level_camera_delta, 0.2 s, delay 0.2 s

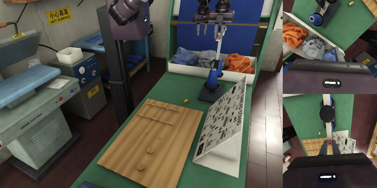R 381 331 966, 0 100 -1, 87 -1 -49, 16. L 360 383 1205, 1 100 0, -100 1 -7, 33. Base. Camera 756, -5 57 82, 100 9 0

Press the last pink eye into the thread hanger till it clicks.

R500511500500500500484 L501500499500500500500 B500500500
